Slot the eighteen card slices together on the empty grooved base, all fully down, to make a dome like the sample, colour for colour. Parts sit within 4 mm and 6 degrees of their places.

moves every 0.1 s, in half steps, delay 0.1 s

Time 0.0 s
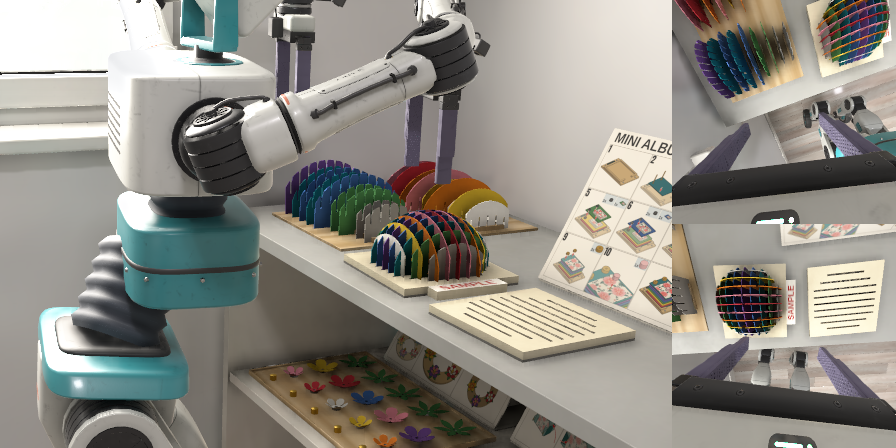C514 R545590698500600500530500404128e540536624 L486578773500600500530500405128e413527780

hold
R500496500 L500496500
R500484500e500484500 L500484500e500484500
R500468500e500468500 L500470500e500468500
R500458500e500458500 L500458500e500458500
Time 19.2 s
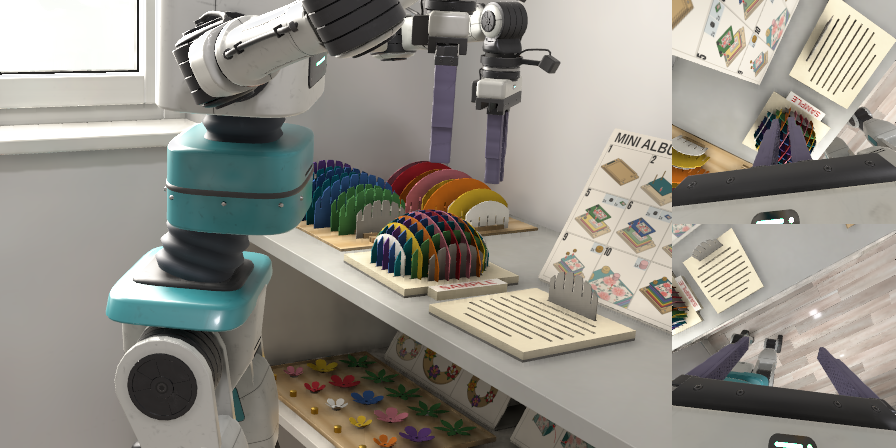C514 R540563601500600500490500400128e510515535 L573597719501600500467500406016e531542777

L442516584500464503500
L442516584501464501500
L442516584501464501500
L443518586500464503500
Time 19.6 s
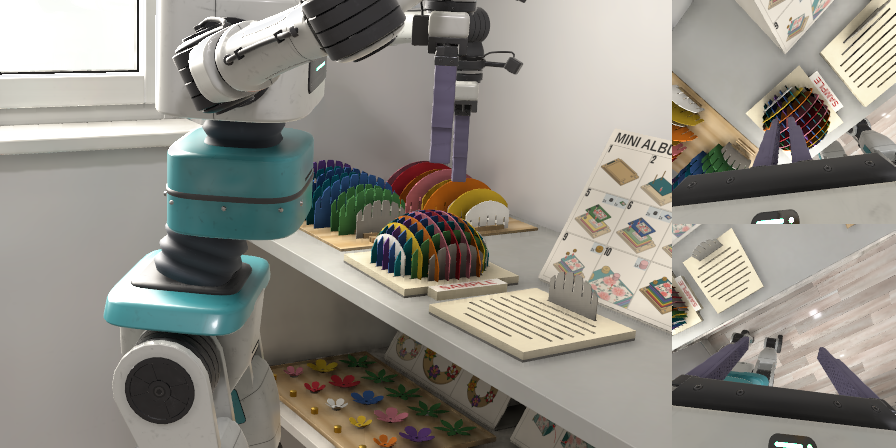C514 R540563601500600500490500400128e510516535 L560601738501600500494500400016e510541790

L445516585500464503500
L444516583500464500500
L444516583500466500500
L443518586501466501500
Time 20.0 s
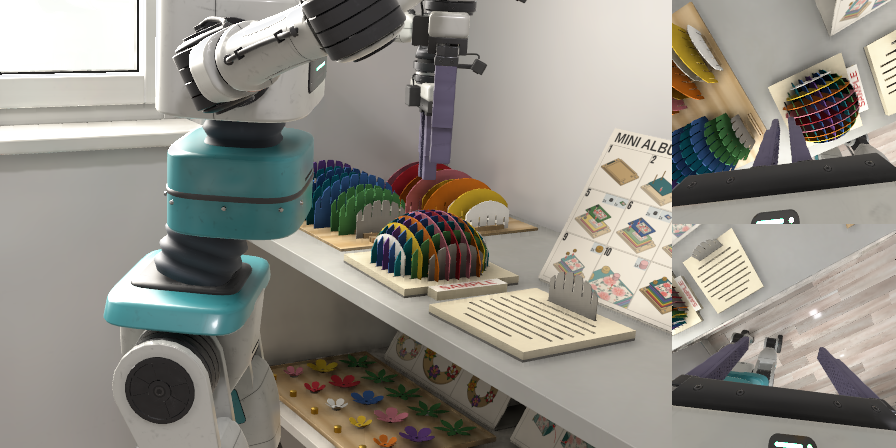C514 R540563601500600500490500400128e510516535 L548604757501600500522499403016e485538795

L443518586501464501500
L444516583500470500500
L447514577500478500500
L458512564501486501500
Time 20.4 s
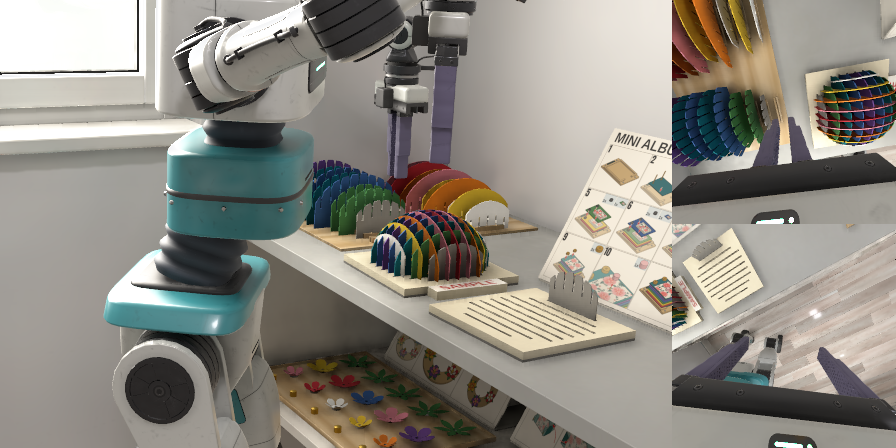C514 R540563601500600500490500400128e510516535 L535608776501600499545499411016e464533793

L472508543
L487504521
L496502507
hold
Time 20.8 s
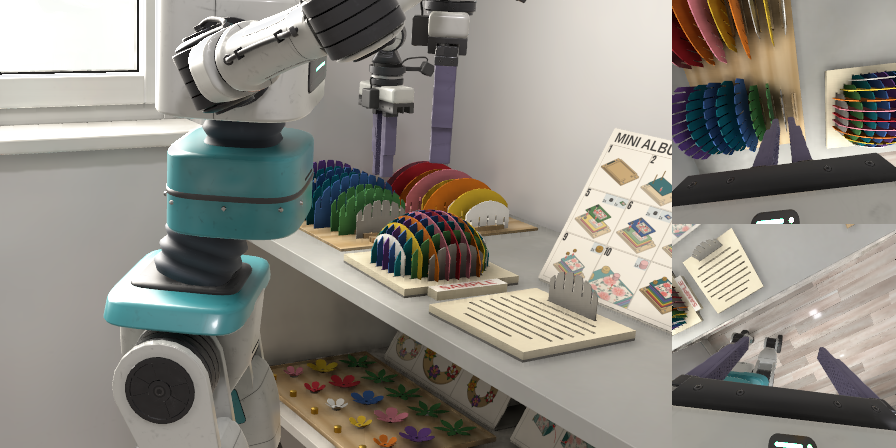C514 R540563601500600500490500400128e510516535 L530610784500600500549500413016e456530790

hold
L501522499
L501546499e510504505
L501558499e511508506
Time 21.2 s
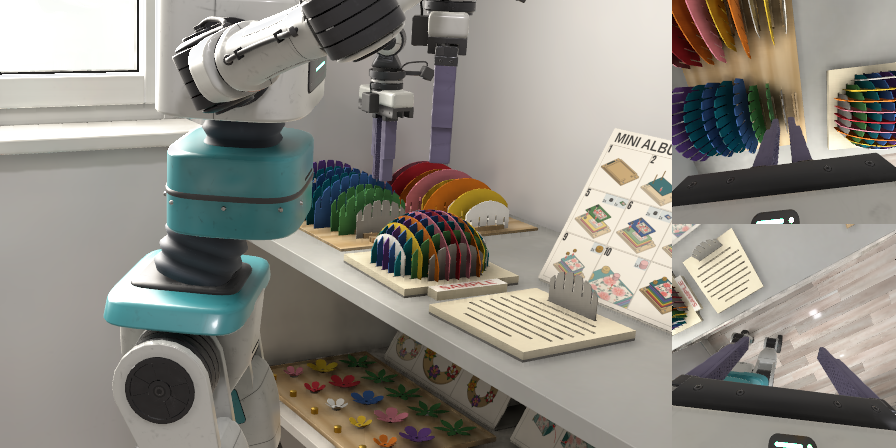C514 R540563601500600500490500400128e510516535 L530613784500600500549500413016e457530791

L501558499
L500546500
L500528500
L500512500
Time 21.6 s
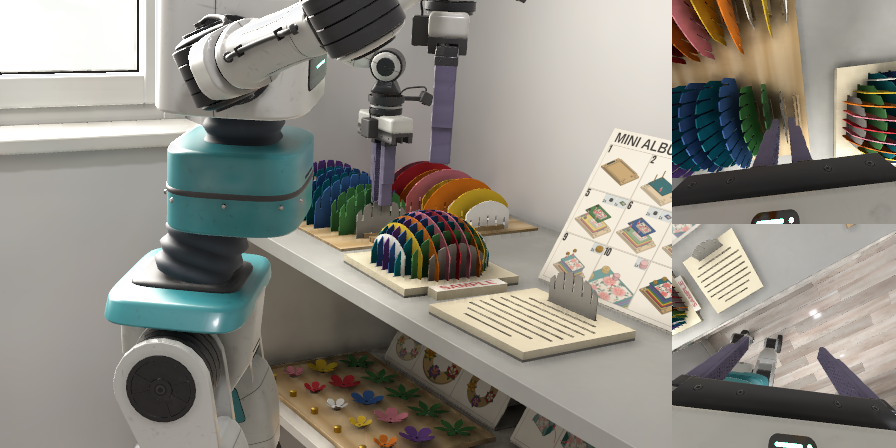C514 R540563601500600500490500400128e510516535 L530625784500600500549500413016e460531792

L500504500
hold
hold
L500500500500500500484
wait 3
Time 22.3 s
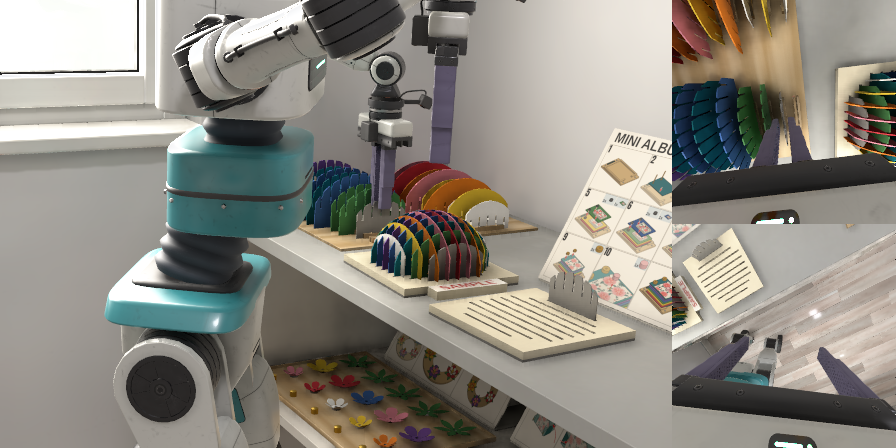C514 R540563601500600500490500400128e510516535 L530626784500600500549500413016e461531792

hold
hold
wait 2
L500470500
L500440500
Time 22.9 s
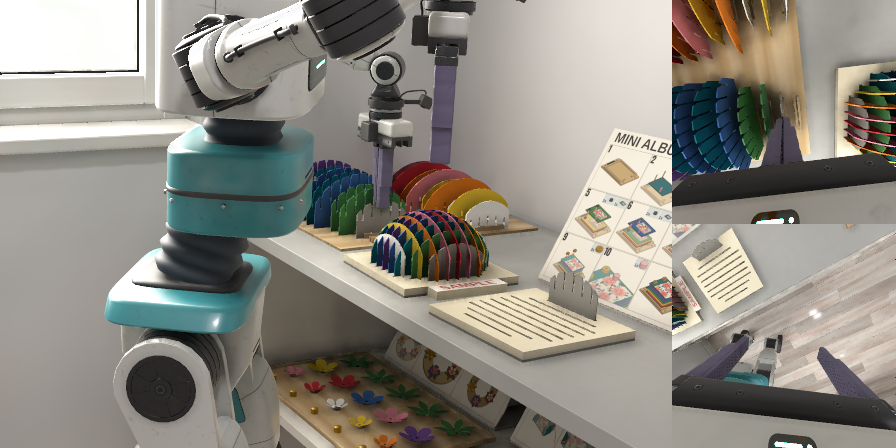C514 R540563601500600500490500400128e510516535 L530626784500600500549500413001e461531792

L500416500e476498492
L500404500e478506494
L500398500
L500398500
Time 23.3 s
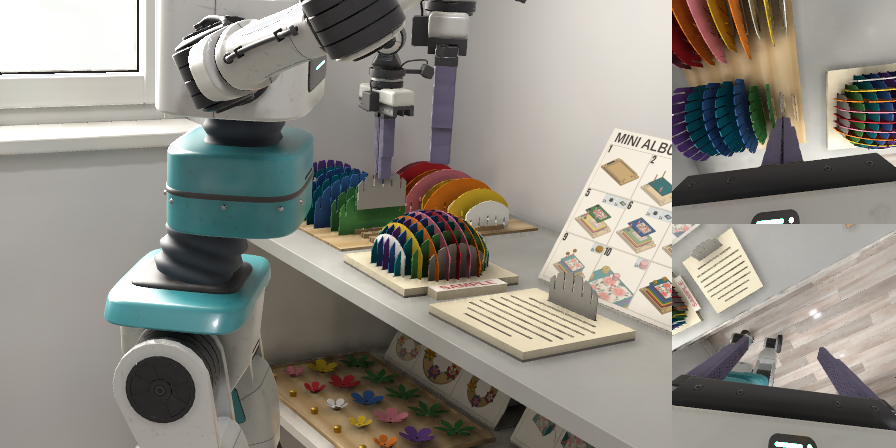C514 R540563601500600500490500400128e510516535 L530608784500600500549500413001e456531790

L500402494500504500500
L505408485500510500500
L511428459499518501500
L521452434500524503500e545496516
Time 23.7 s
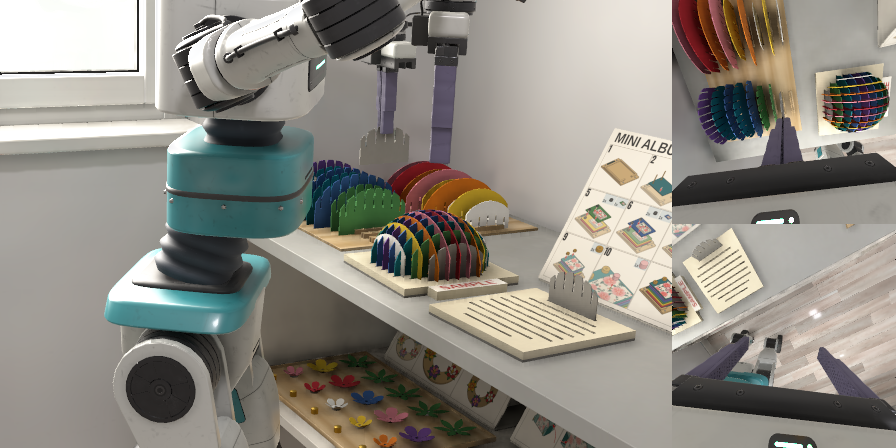C514 R540563601500600500490500400128e510516535 L531586782501600501545500411001e456531791

L525474413501530501500
L527492403499534501500
L530498401499534501500
L529500399499534501500
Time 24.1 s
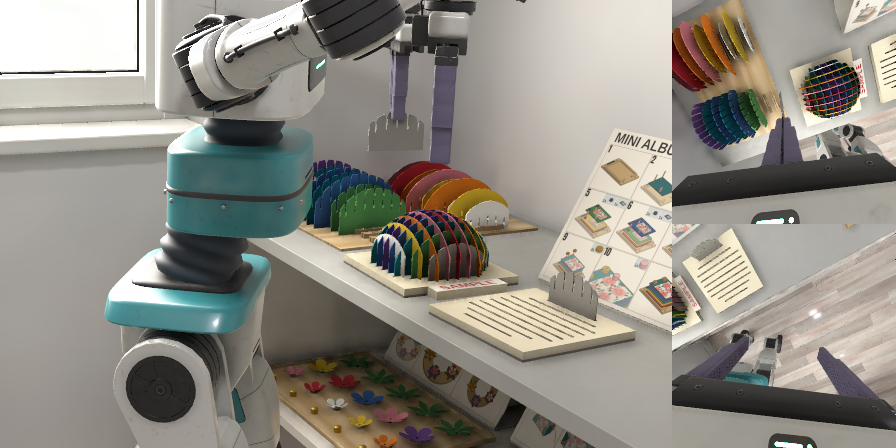C514 R540563601500600500490500400128e510516535 L536579764500600501525501403001e469531794

L529502399499534499500
L529500399499534499500
L529500399499534501500
Re499500499 L529500399499534501500e630524466
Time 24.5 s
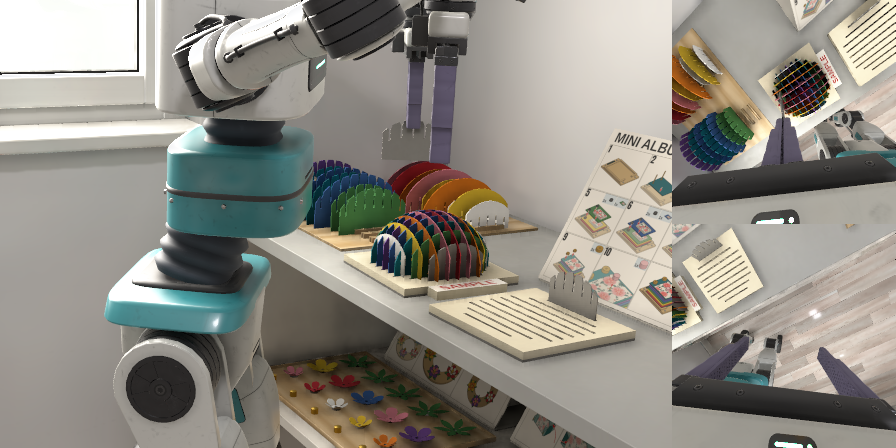C514 R540563601500600500490500400128e510516535 L542579742501600501498501400001e494537794

L529500399497534500500e622514452
L529500399497534500500e611498446
L529506399497534500500e598482441
Re499500501 L530510401499536499500e583468439
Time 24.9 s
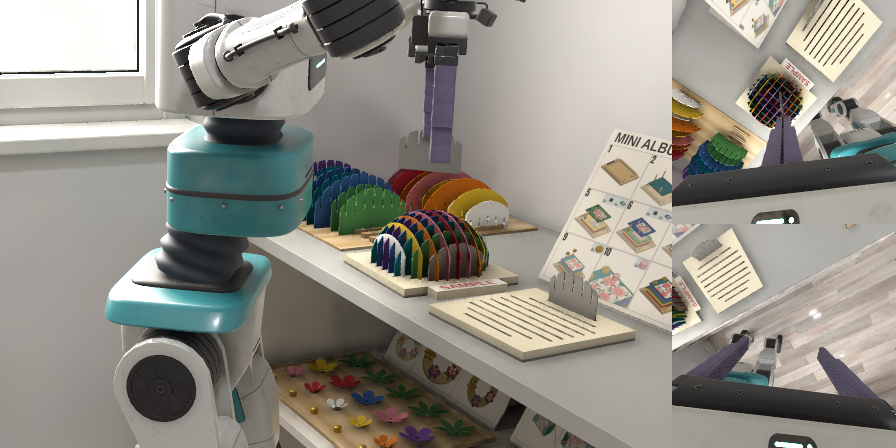C514 R540563601500600500490500400128e510515535 L548579719500600500472500404001e522540784

L529516402499536499500e574470436
L527522403499534499500e567474431
L527530403497534500500e562488428
L529534405497534500500e558504424
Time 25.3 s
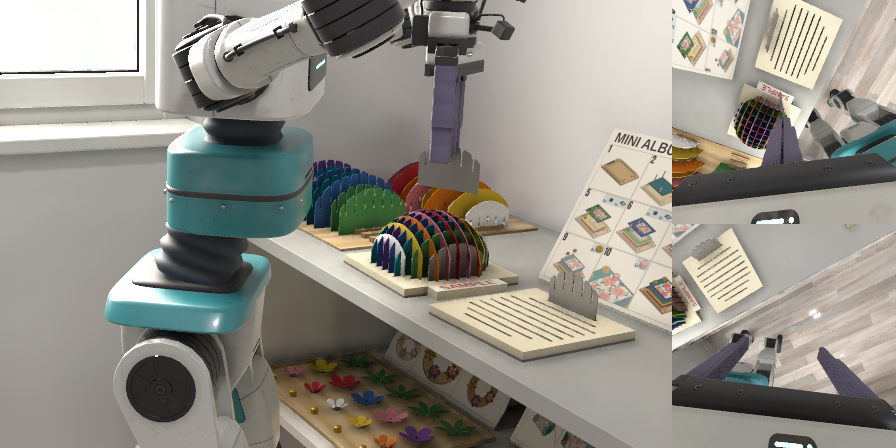C514 R540563601500600500490500400128e510515535 L554583697500600501448501415001e540534768

L529538405497534500500e552512421
L527542409499534499500
L527546409499534499500
L527548409497532500500
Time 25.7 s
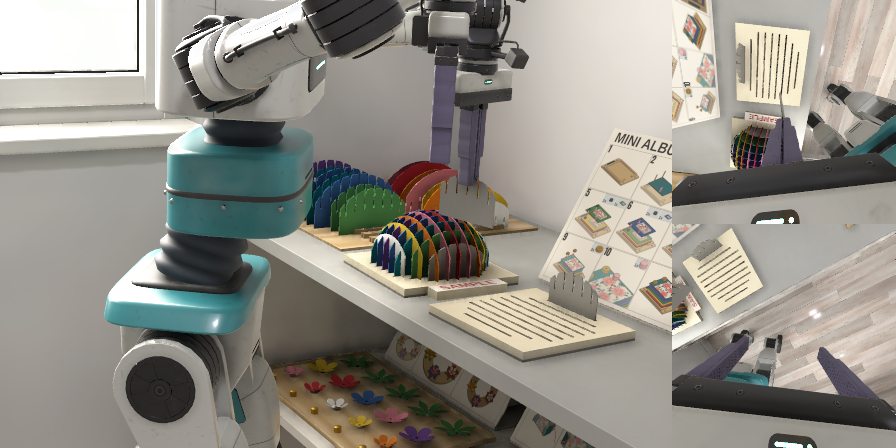C514 R540563601500600500490500400128e510516535 L560591677500600501427501431001e552535750

L527548415496524498500
L525546419497516497500
L520536437499510499500
L514524457
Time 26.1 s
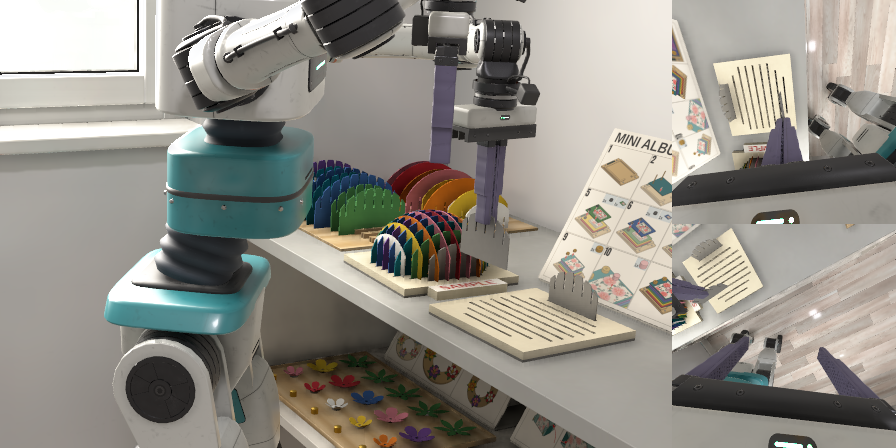C514 R540563601500600500490500400128e510516535 L565601657500600501415500447001e558541731

L509512480
hold
hold
L500500500
